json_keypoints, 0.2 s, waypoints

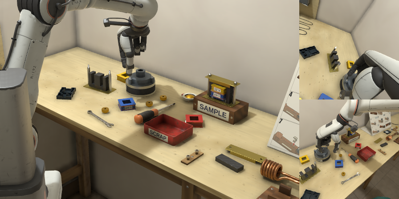R 600 -326 129, -1 1 -100, 99 16 -1, 31, tips 22 31 176, 21 104 178, 9 61 105, -14 57 94, -30 56 85. Base. Camera -1066 -263 799, 90 -8 -43, -8 -100 1
{"arm": {"points": [600.8, -327.0, 249.0, 574.7, -330.0, 129.2, 624.6, -321.7, 128.8], "thumb": [21.6, 30.6, 176.4], "index": [21.4, 103.6, 178.4], "middle": [8.8, 61.5, 105.3], "ring": [-13.7, 57.3, 94.2], "little": [-30.5, 55.6, 84.7]}, "base": [0.0, 0.0, 0.000]}

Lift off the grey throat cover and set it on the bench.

{"arm": {"points": [661.1, -374.3, 245.1, 639.3, -363.7, 124.9, 685.5, -384.9, 125.4], "thumb": [21.7, 30.7, 176.4], "index": [21.2, 102.9, 177.9], "middle": [8.7, 60.8, 104.2], "ring": [-13.7, 57.3, 94.3], "little": [-30.2, 55.7, 84.7]}, "base": [-0.3, -0.1, -0.001]}
